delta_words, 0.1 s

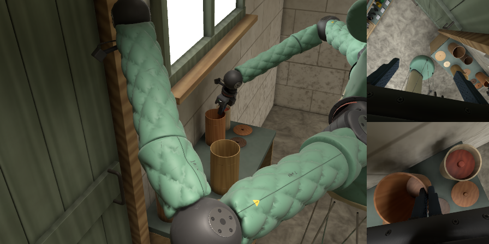R 145 1064 1688, -24 95 20, 64 -1 77, 5. L -127 502 875, 0 100 0, -10 0 99, 110. Camera 1220, -2 55 83, 100 4 0

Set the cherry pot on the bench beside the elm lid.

R right 3 up 16 near 4 tipaway 0 close 5 L right 0
